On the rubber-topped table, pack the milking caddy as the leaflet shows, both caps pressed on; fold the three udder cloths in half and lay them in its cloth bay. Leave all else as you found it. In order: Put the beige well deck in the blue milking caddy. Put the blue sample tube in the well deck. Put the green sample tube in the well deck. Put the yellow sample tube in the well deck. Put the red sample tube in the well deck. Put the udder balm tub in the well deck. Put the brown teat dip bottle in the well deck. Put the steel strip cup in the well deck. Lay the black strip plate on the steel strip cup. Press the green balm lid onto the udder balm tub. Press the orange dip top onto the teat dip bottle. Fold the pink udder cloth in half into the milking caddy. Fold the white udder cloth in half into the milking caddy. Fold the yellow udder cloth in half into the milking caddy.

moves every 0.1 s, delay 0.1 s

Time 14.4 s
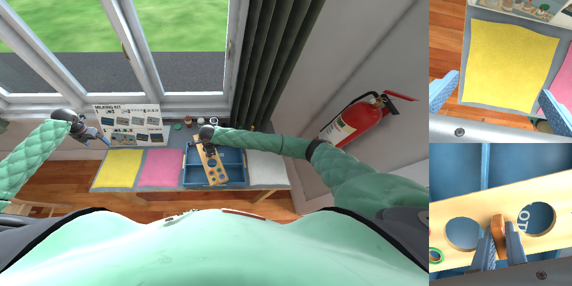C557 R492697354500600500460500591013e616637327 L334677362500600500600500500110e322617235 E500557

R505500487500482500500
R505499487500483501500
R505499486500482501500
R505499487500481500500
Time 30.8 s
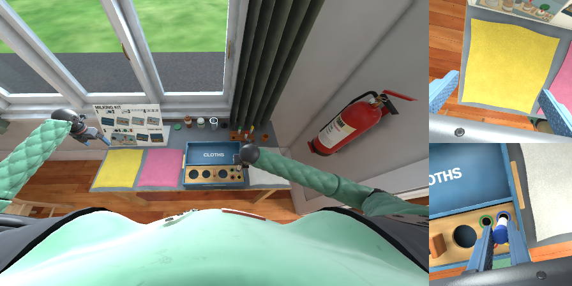C557 R537690339500597525600500501019e652644274 L334677362500600500600500500110e322617236 E500557

R501499499
R501501500
R502503502
R502504502
R502504501
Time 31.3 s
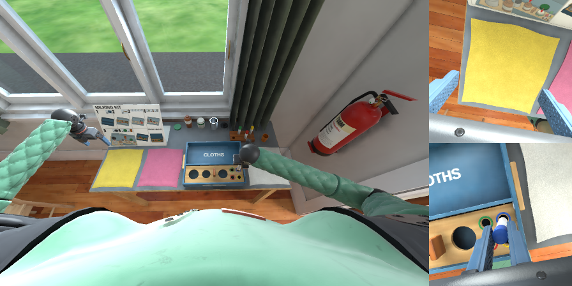C557 R537691340500597525600500501019e652644274 L334677362500600500600500500110e321617236 E500557

R501504499
R501505499
R501505499
R501504499
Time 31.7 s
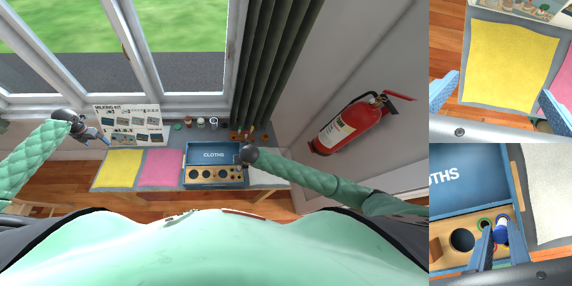C557 R538694340500597525600500501019e652644273 L334677362500600500600500500110e321617236 E500557

R501504499
R501505499
R501505499
R501504500
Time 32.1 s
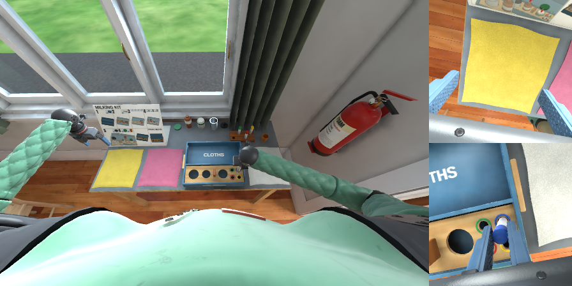C557 R538696340500597525600500501019e652645273 L334677362500600500600500500110e321617236 E500557

R501504500
R500505499
R500505499
R501504499
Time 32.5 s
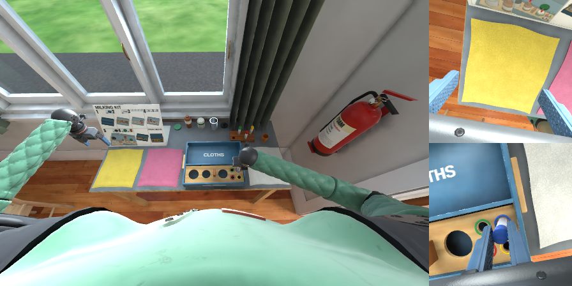C557 R537699340500597525600500501019e652645272 L334677362500600500600500500110e321617236 E500557

R501504499
R501505499
R501505499
R501505499
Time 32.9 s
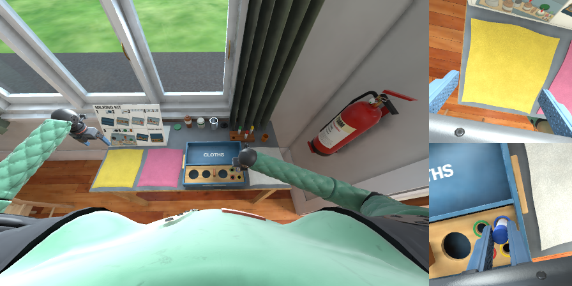C557 R538701340500597525600500501019e651646272 L334677362500600500600500500110e321617236 E500557

R501505499
R501504499
R501504499
R500505499
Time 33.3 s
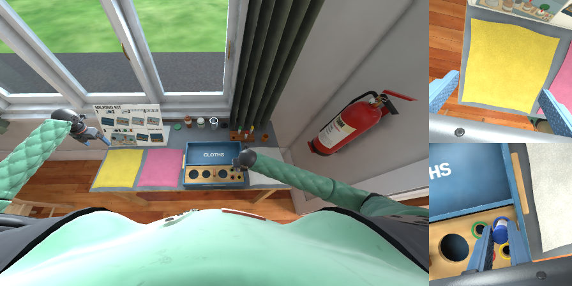C557 R538703340500597525600500501019e651646271 L334677362500600500600500500110e321617236 E500557

R500505499
R501504499
R501499499
hold
